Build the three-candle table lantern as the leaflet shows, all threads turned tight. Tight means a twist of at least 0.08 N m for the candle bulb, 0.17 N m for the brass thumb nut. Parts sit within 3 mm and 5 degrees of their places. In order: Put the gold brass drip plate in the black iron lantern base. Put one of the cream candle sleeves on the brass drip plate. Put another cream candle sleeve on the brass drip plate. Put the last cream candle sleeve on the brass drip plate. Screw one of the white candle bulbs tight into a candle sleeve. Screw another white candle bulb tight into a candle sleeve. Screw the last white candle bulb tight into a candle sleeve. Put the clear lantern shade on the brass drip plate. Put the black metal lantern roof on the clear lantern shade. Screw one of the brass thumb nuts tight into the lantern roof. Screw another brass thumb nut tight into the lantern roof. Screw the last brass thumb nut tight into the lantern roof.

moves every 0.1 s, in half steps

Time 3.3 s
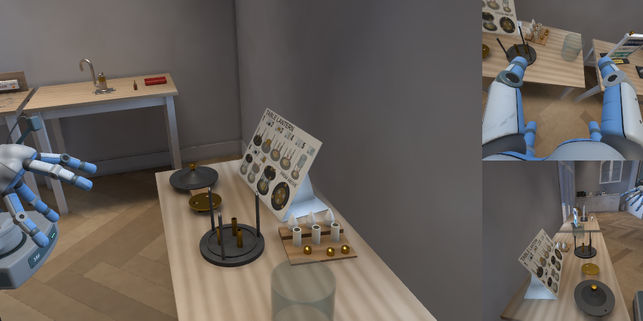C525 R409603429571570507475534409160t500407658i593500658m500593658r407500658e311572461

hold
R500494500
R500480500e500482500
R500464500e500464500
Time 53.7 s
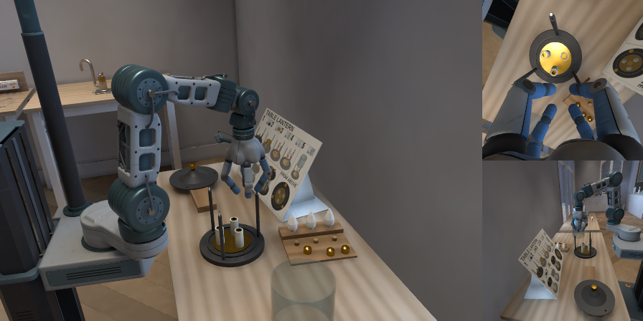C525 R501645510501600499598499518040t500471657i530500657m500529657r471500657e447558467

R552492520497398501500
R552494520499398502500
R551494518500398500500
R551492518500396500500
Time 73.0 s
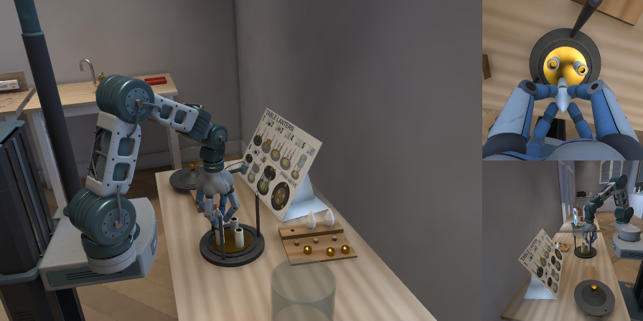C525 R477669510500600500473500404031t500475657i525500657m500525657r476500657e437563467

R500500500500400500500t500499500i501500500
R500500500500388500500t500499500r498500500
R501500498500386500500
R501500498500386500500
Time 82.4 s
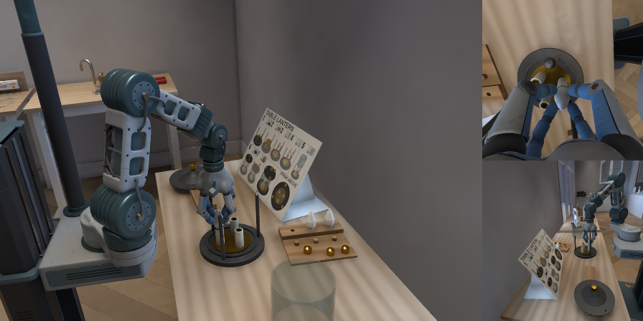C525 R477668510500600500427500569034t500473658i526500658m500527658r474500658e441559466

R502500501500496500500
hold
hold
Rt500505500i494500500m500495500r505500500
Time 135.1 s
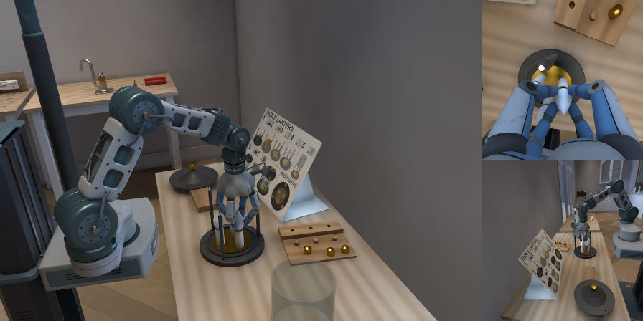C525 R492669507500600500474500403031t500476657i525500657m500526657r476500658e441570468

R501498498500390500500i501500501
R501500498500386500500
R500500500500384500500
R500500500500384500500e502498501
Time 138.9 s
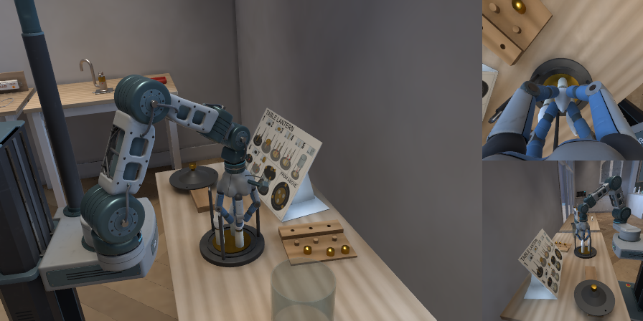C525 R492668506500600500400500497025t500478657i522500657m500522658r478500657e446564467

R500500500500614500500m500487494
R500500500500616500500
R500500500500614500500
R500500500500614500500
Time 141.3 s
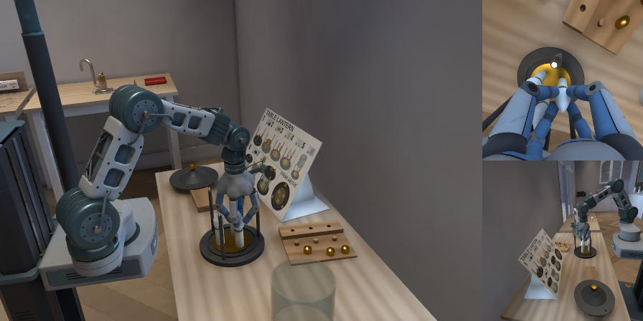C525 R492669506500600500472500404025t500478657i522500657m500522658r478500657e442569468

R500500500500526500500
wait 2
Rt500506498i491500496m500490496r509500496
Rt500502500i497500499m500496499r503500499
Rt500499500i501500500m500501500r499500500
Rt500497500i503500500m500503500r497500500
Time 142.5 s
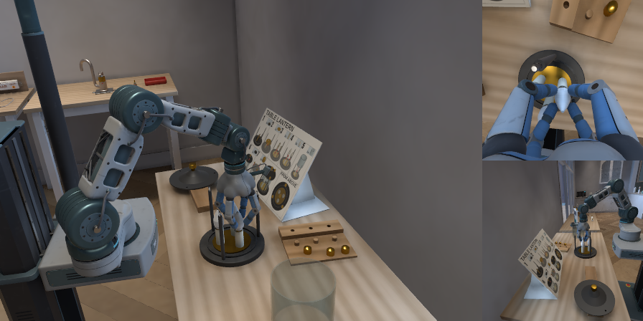C525 R492669506500600500462500408034t500474658i526500658m500527658r474500658e442569468

R500500500500452500500m500500499
R500500500500412500500
R500500500500390500500e502500501
R500500500500386500500
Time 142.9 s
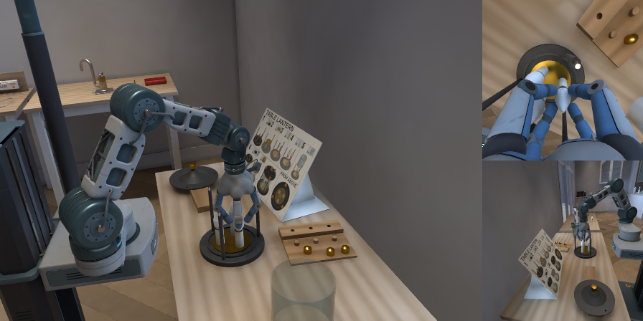C525 R492669506500600500514500401034t500474658i526500658m500526657r474500658e442569468

R500498500500386500500
R502498501500386500500i501500500
R502500501500386500500
R500500500500384500500i501500500e502500501
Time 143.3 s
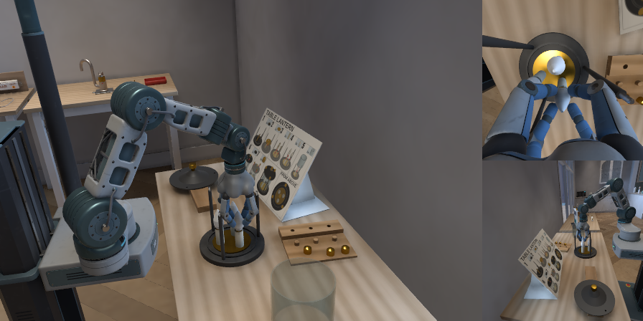C525 R492669506500600500583500444034t500474658i526500658m500527657r474500658e443567468

R500500500500384500500
R498498499500386500500
R500500500500386500500
R500500500500386500500
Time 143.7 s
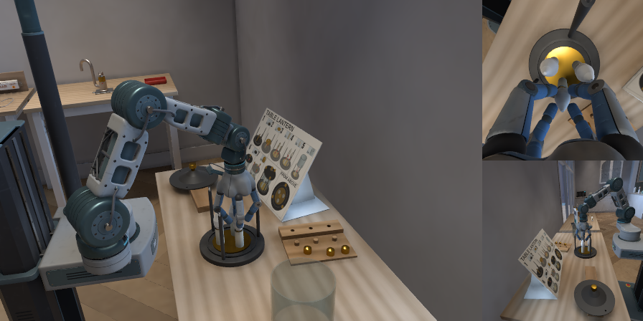C525 R492669506500600500597500525034t500474658i526500658m500527657r474500658e444566467

R500500500500386500500
R500498500498386499500e499502502
R501498503500384500500
R498500499500384500500
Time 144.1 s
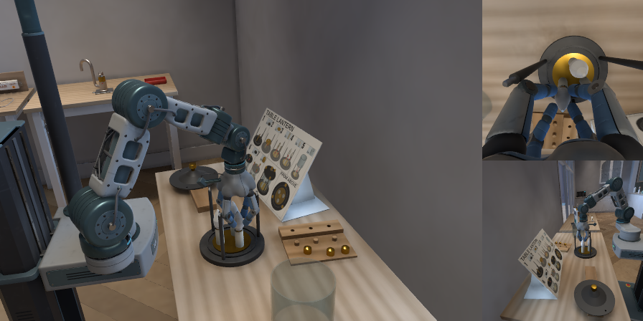C525 R492668506500600500546500589034t500474658i526500658m500526657r474500658e444566467

R500500500500386500500
R500500500498386499500
R499498502500386500500
R500500500500386500500
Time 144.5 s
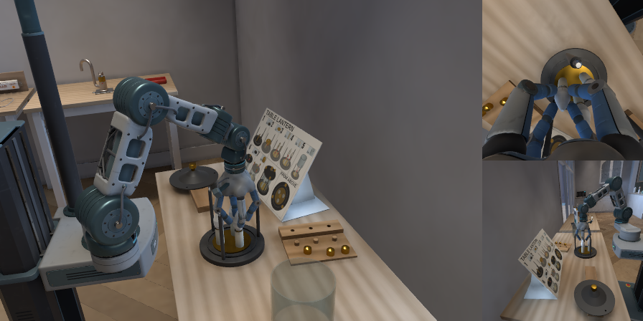C525 R492668506500600500465500594034t500474658i526500658m500527657r474500658e445565467

R501500498500384500500e498502499
R500500500500384500500
R499498502500386500500
R502500501501386498500
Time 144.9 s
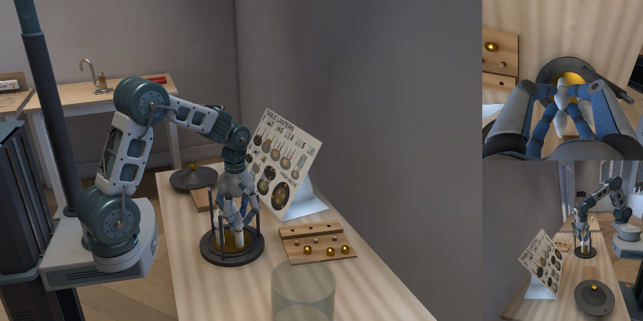C525 R492668506499600500407499536034t500474658i526500657m500527657r474500658e446564467

R500500500501386498500
R498500499500394500500
R500500500500432500500
R500500500500474500500
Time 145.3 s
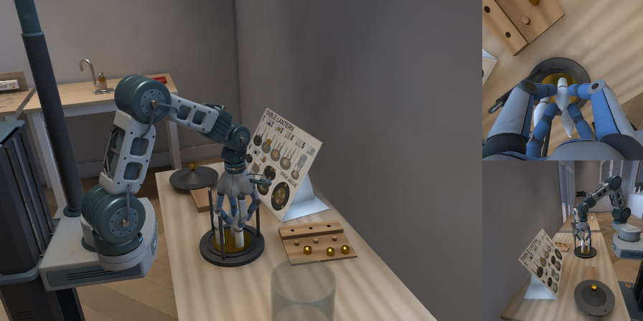C525 R492668506500600500406500467034t500474658i526500658m500527657r474500658e446563467

R500498500
hold
hold
hold
Rt500506500i495500500m500495500r505500500
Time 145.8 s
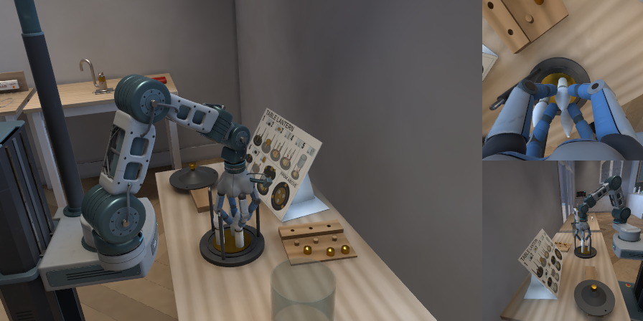C525 R492668506500600500406500465034t500474658i526500658m500526657r474500658e446563467

hold
Rt500506500i495500500r505500500
Rt500501500i499500500m500495500r506500500
Rt500503499i497500499m500497499r503500499
Rt500506497i492500497m500493497r507500497
Rt500508496i490500495m500491495r509500495
hold
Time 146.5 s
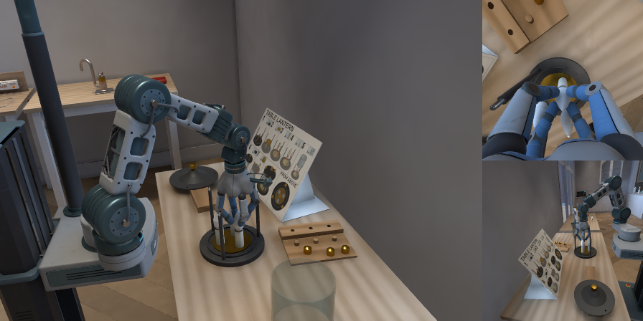C525 R492668506500600500406500465024t500479658i522500657m500522657r479500658e446563467

R500500500500524500500i491500496m500492496
R500500500500568500500e494506500
R500500500500602500500m500491496
R498500499500614500500t500507497i489500495m500490495r510500495
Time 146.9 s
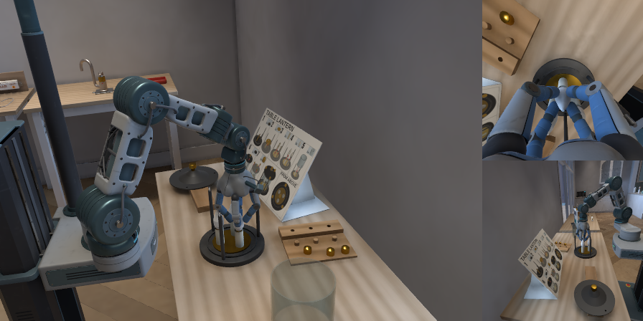C525 R492668506500600500402500518024t500479657i522500657m500522657r479500657e445564468

R500500500500616500500t500508497i488500495m500489495r511500495
R498500499500614500500m500488495r512500495
R498500499500614500500
R500500500499614502500t500509496e496510500
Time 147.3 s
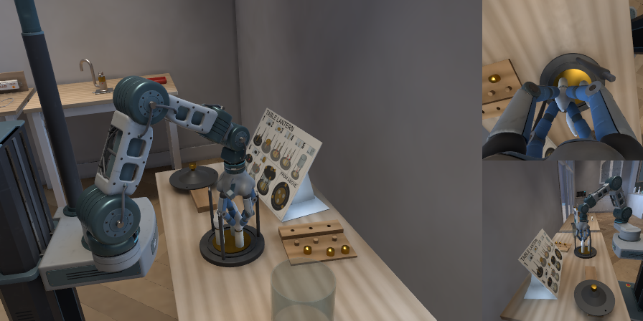C525 R492668506500600500447500585024t500479658i522500657m500522657r479500657e445564467

R500500500499616502500
R500500500500616500500
R499502502500614500500
R499500502500614500500
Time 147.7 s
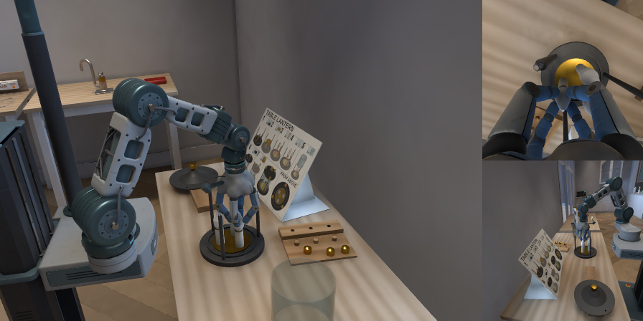C525 R492668506500600500529500596023t500479657i522500657m500522657r479500657e444565468

R499500502500614500500
R499500502500614500500e494506500
R500500500501614498500
R500500500503616499500
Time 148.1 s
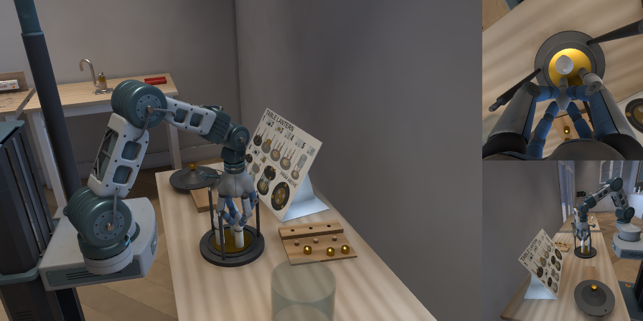C525 R492668506500600499590500543023t500479657i522500657m500522657r479500657e444566468

R502502501502616501500
R502500501500614500500
R502500501500614500500e494508500
R502502501500614500500
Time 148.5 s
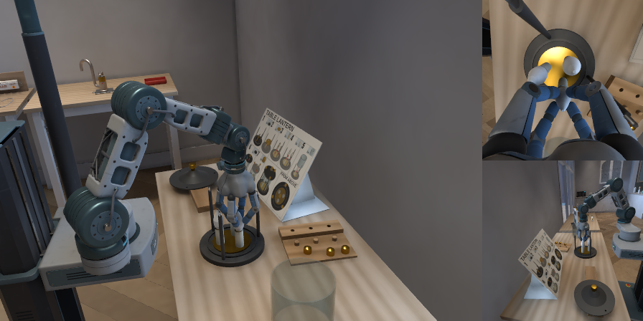C525 R492669506500600500592500461023t500479657i522500657m500522657r479500657e443567468

R502500501501616498500
R502502501500616500500
R500502500500614500500e494506500
R500500500500614500500
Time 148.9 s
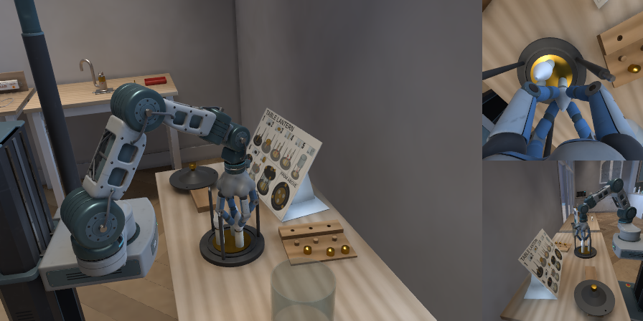C525 R492669506500600500533500406023t500479657i522500657m500522657r479500657e443568468

R500500500501616498500
R501502498501616498500
R501502498500590500500e493510502
R500500500500544500500
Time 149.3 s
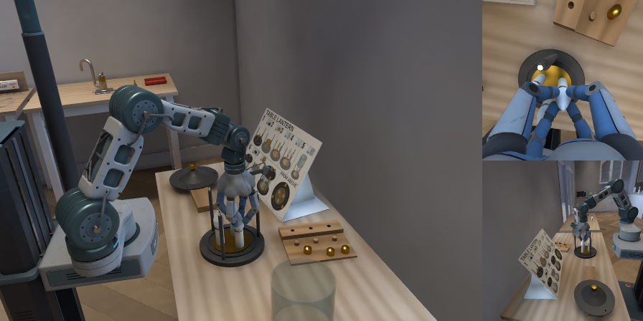C525 R492669506500600500463500407023t500479657i522500657m500522657r479500657e441569468

R501500498500512500500
Rt500507497i490500495m501490496r510500495
Rm501490496
Rt500503499i495500498m500495498r505500498
Rt500501500i500500501m500500499r501500500
Rt500498500i502500500m500502500r498500500
Rt500496500i504500500m500504500r496500500
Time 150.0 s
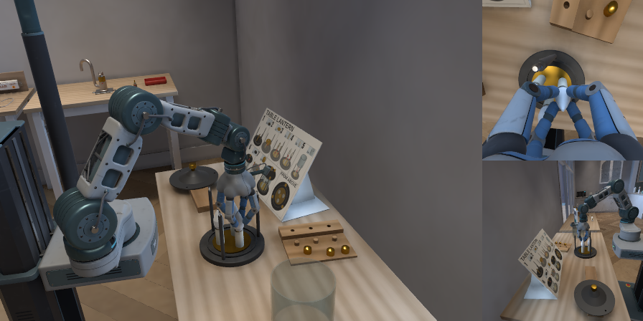C525 R492669506500600500462500408026t500478658i523500658m500523657r478500658e441570468

R500502500m500504500
Rm500502500
Rt500498500r498500500
hold
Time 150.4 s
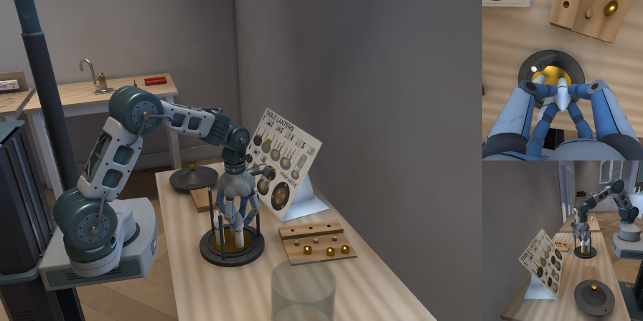C525 R492669506500600500462500408033t500474658i526500658m500526657r474500658e441570468

R500500500500476500500
R500500500500434500500
R500498500500402500500
R500498500500390500500
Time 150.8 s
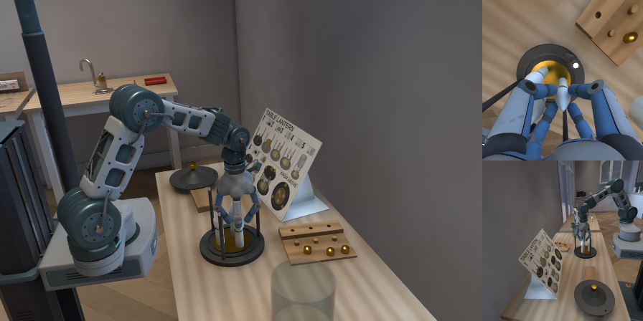C525 R492669506500600500512500401034t500474658i526500658m500526657r474500658e442569468

R500500500500390500500
R500500500500390500500
R500500500500390500500e500500500
R500498500500390500500
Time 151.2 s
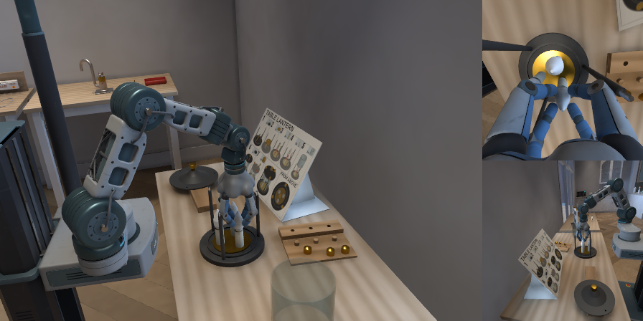C525 R492669506500600500580500440034t500474658i526500658m500526657r474500658e443568468

R500498500500390500500
R502500501500390500500
R502500501500392500500
R498500499500392500500
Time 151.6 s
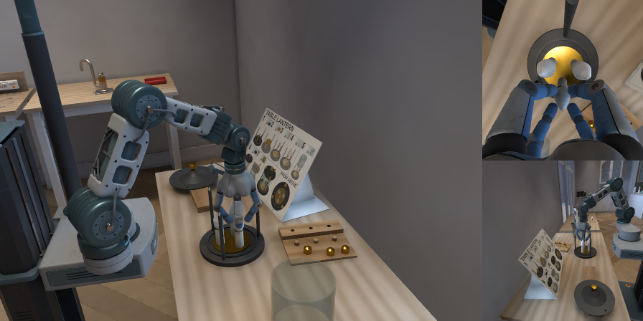C525 R492668506500600500599500516034t500474658i526500658m500526657r474500658e444566467

R498500499500390500500e500500500
R500498500498390499500
R500498500498390499500
R501500503500390500500
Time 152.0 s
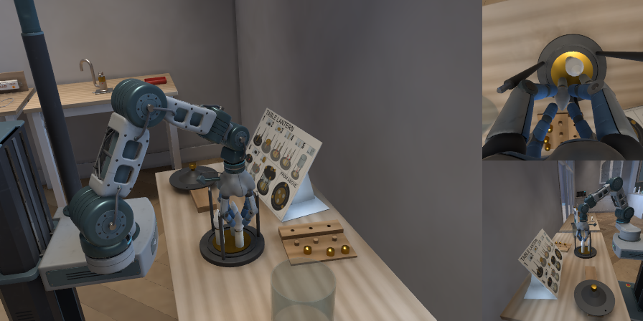C525 R492668506500600500557500582033t500474658i526500658m500526657r474500658e444566467

R501500498499390502500
R499498497500390500500
R499498502500414500500e499504502
R499500502500458500500
